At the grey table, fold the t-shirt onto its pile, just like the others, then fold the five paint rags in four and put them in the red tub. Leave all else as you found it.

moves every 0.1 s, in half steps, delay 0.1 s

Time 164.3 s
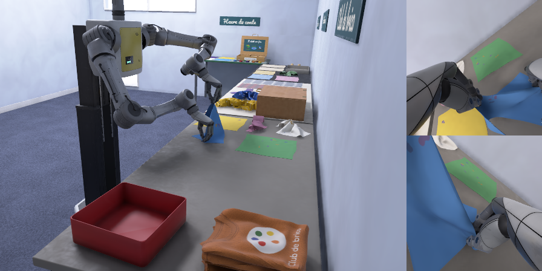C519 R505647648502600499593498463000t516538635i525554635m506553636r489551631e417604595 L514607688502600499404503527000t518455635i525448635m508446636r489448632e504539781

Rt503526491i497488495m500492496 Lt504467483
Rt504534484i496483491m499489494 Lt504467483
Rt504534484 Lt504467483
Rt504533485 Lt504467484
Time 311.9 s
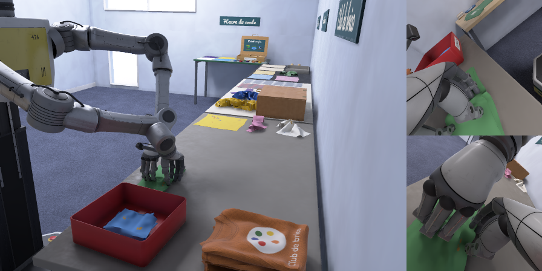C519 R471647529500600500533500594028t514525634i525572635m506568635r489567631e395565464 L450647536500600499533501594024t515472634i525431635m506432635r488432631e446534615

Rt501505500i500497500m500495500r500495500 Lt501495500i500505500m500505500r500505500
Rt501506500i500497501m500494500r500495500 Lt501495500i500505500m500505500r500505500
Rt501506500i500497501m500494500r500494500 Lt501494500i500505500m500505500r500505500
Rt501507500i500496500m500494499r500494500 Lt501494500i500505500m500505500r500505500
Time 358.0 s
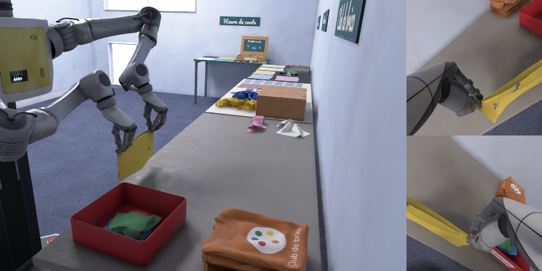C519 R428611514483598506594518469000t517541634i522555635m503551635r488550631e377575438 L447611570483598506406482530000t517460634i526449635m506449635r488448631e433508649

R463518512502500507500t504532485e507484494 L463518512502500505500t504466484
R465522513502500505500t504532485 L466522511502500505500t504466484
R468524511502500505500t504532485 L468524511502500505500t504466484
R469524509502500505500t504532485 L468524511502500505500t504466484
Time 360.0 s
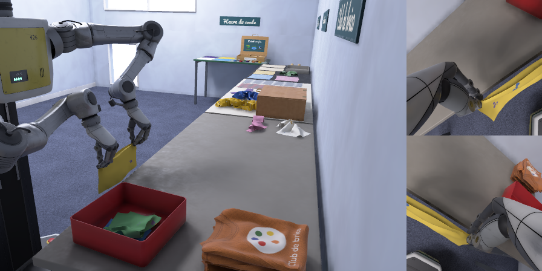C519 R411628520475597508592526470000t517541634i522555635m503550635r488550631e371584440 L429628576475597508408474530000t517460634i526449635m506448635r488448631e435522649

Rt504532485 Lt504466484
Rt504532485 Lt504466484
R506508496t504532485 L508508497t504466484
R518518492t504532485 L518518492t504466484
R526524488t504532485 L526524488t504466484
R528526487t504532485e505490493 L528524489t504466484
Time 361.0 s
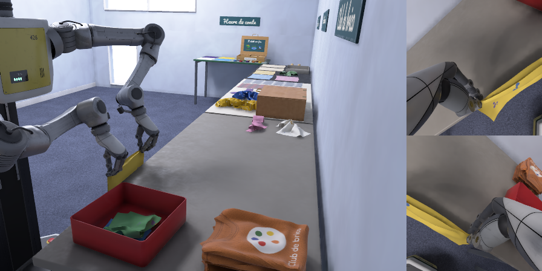C519 R421635517475597508592526470000t517541634i522555635m503550635r488550631e372583439 L439635572475596508408474530000t517460634i526449635m506448635r488448631e437526645

R531518486t504532485 L530518488t504466484
R531518486t504532485 L531516486t504466484
R530514488t504532485 L531514486t504466484
R530510488t504532485 L530512488t504466484
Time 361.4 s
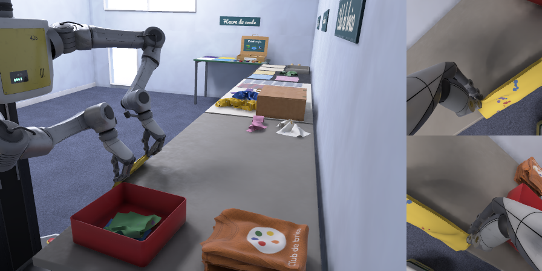C519 R428639514475596508592526470000t517541634i522555635m503550635r488550631e373582439 L446639570475596508408474530000t517460634i526449635m506448635r488448631e438528642

R530510488t504532485 L530510488t504466484
R529510485t504532485 L530510488t504466484
R531510486t504532485e513486501 L530510488t504466484e509496478
R530510488t504532485 L531508486t504466484e509496476
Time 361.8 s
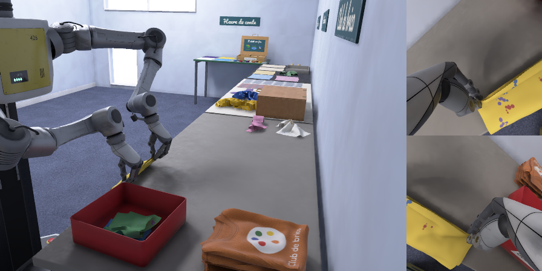C519 R435641511475597508592526470000t517541634i522555635m503550635r488550631e375581440 L453641567475596508408474530000t517460634i526449635m506448635r488448631e440529639

R530510488t504532485 L531508486t504466484e508500479
R528510487t504532485 L530510488t504466484e509500478
R528508487t504532485 L528508487t504466484
R531504486t504532485 L531502486t504466484
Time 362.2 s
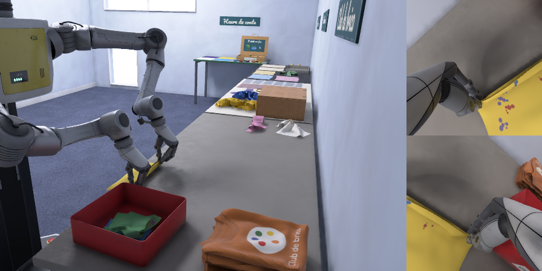C519 R441643509475596508592526470000t517541634i522555635m503550635r488550631e376579441 L459643565475597508408474530000t517460634i526449635m506448635r488448631e441529636

R531504486t504532485 L530504488t504466484
R530504488t504532485 L530504488t504466484
R530504488t504532485 L530504488t504466484
R531506486t504532485 L530504488t504466484
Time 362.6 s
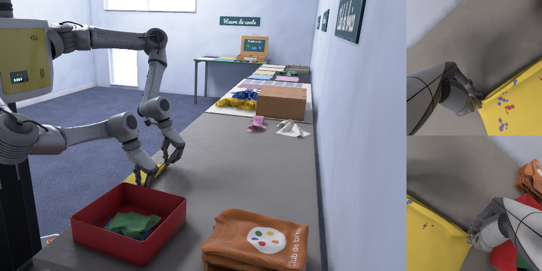C519 R449644506475596508592526470000t517541634i522555635m503550635r488550631e379578443 L467644562475596508408474530000t517460634i526449635m506448635r488448631e443529631

R531506486t504532485 L531504486t504466484e509498471
R528504487t504532485 L529504485t504466484e506496472
R528504489t504532485 L528504487t504466484e507496475
R526504488t504532485 L525504490t504466484e507500475
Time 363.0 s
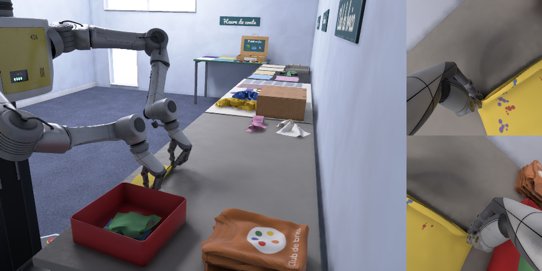C519 R455644504475596508592526470000t517541634i522555635m503550635r488550631e381577444 L473644559475596508408474530000t517460634i526449635m506448635r488448631e444529627

R523506490t504532485e514494508 L524504492t504466484e505500481
R526496488t504532485 L526498488t504466484e503494480
R515500493t504532485 L515502493t504466484e503496482
R503504497t504532485 Lt504466484
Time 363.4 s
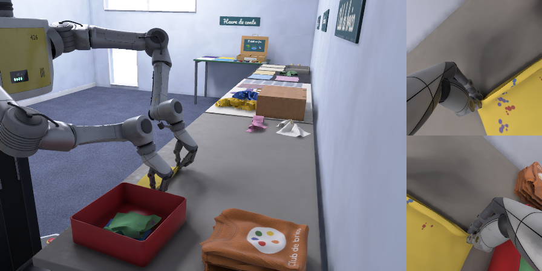C519 R461645502475596508592526470000t517541634i522555635m503550635r488550631e383574446 L479645557475596508408474530000t517460634i526449635m506448635r488448631e445529622

Rt504532485 L498500499t504466484
Rt504532485 Lt504466484
Rt504532485 Lt504466484
Rt504532485 Lt504466484
Rt503529487i498483493r500503501 Lt504468486i494516493m499508496r500499500
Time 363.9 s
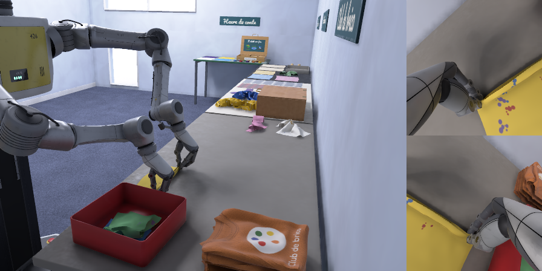C519 R461645502475597508592526470000t517541634i522555635m503550635r488550631e383574447 L480645557475597508408474530000t517460634i526449635m506448635r488448631e445529622

R501500498t501516493i501494497m503502499r500510501 L501500498t502482492i497504497m500498498r500492501
R503500497t499496499i500514501m504516500r500515501 L501500498t499502498i499487501m500488500r500486501
R503500497t498486501i497518501m503523503r499523502 L503500497t498513500i500481500m500484500r500483500
R503500499t497482502i499517500m502517500r500514500 L503500497t497516501i500481499m500485500r500489499
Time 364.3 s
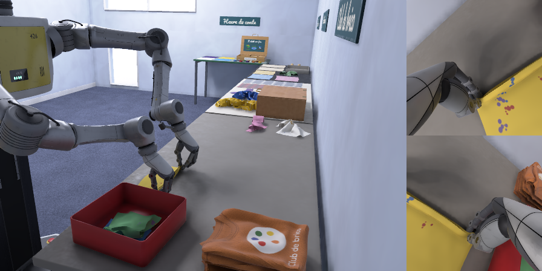C519 R462645501475597508592526470011t517538633i526566636m506566636r488566632e384574447 L480645557475597508408474530009t517462633i525437636m506437635r488435632e445529622

R503498499t498489501i499509499m501509499r500508499 L503498497i500488500m500488501r500491499
R503498497i499503500m500502499 L503498499t499503501i499496500m500494501
R503500497 L503500499i500501500
R503500497 L503500497t500499500
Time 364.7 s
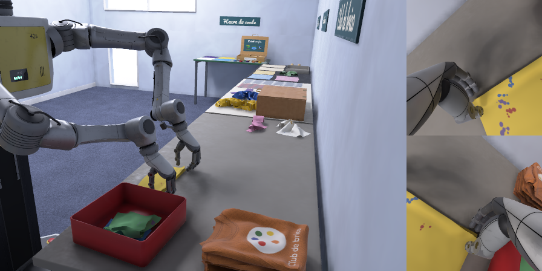C519 R463645501475597508592526470030t515527634i525574636m507574635r488574631e384574447 L481645557475597508408474530031t515473634i525425635m506426635r488426631e445529621

R503498497 L503498497i500501500
R503498497 L503498497
R503500497 L503500499
R503500499 L503500499
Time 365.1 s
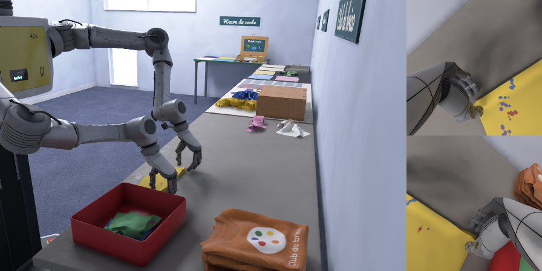C519 R464644501475597508592526470030t515527634i525574636m506574636r488574631e384573448 L483644556475597508408474530029t515472634i525426635m506426635r488426631e445529620

hold
R498500499
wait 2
R510496495t500498500i500502500m500502500r500503500 L508496495t500503500i500497500m500497500r500497500
R521492491t499495500i500506500m500505500r500506500 L521492491t499506500i500494500m500494500r500493500
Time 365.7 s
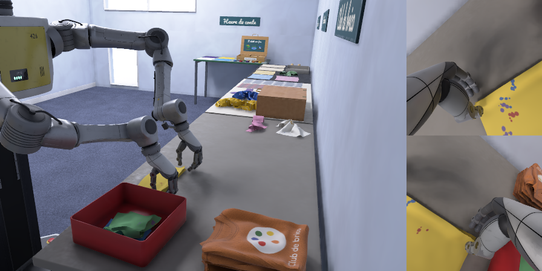C519 R465644500475597508592526470030t515527634i525574636m506574636r488574631e385573448 L483644556475597508408474530030t515472634i525426635m506426635r488426631e446529620

R526490488t499493500i500507500m500507500r500508500 L526490488t499507500i500493500m500493500r500492500
R523488490500498500500 L521488489498502499500i500495500r500495500
R515480495500486496500 L502478494498514495500
R506470502500472489500 L485468501497528492500
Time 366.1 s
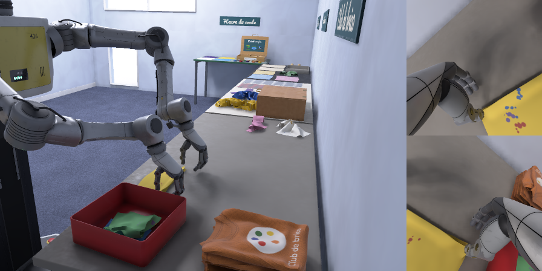C519 R470642498475596508592526470043t514521634i525581636m507581636r488582631e387571449 L488642554475597508408474530043t514479634i525419635m506419636r488418631e446527617

R501464503499466487500 L475464503495534490500e495474535
R502464501498466489500 L475466503493534489500e493476536
R504466501498466489500 L478468502493534491500
R503470503500466489500e501474479 L478470502494534493500
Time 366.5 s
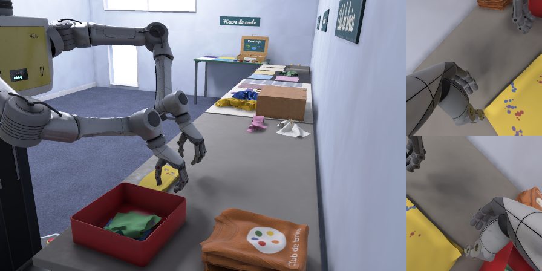C519 R472635499482598502598518492045t514520634i525581636m506581636r488582631e386567444 L485635554485598509416482551045t514480634i525419635m506419636r488418631e445523625

R500480511501468492500e502474484 L471480498495534496500
R495492518502470494500 L464494493494534498500
R494498521504468495500 L462500492494534498500
R496498522504468495500 L462498492494534498500
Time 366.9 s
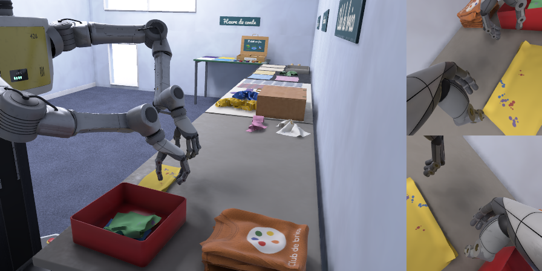C519 R472631502489599498597512519045t514520634i525581636m506581636r488583631e386562440 L479630554492599508434488574045t514480634i525419635m506419636r488418631e442521632

R494498521504468495500 L462498492494534500500
R493498523504468495500 L463498490494534500500
R494498521504468495500 L461500490494534498500
R494498521504470495500 L463500490496534499500
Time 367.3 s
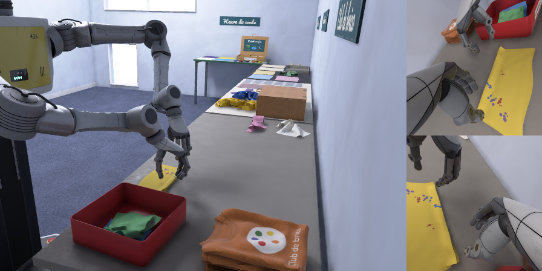C519 R472630507493600498590508543045t514520634i525581636m506581636r488583631e387560440 L471630552496600506454493589045t514480634i525419635m506419636r488418631e442521635

R494498521504470495500 L463498490496534499500
R493498523501468496500 L463498490494534498500
R494498521501468496500 L462500492494534500500
R493498523504468495500 L462500492496534500500
